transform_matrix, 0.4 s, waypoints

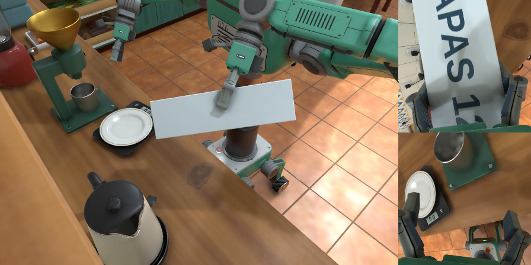R 480 -247 129, 56 27 -79, -39 -75 -53, 116. L 437 321 301, 62 26 -74, -55 -54 -64, 89. Camera 753 672 731, -39 -55 -74, -81 59 -1
right matrix: 0.736 -0.385 0.556 0.480 -0.599 -0.754 0.271 -0.247 0.315 -0.533 -0.786 0.129; gripper: 0.116
left matrix: 0.565 -0.548 0.617 0.437 -0.803 -0.538 0.257 0.321 0.191 -0.641 -0.743 0.301; gripper: 0.089

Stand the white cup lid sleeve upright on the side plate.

right matrix: 0.737 -0.385 0.556 0.480 -0.598 -0.754 0.271 -0.248 0.315 -0.532 -0.786 0.129
left matrix: 0.275 -0.649 0.709 0.442 -0.957 -0.116 0.264 0.266 -0.089 -0.752 -0.654 0.345; gripper: 0.079
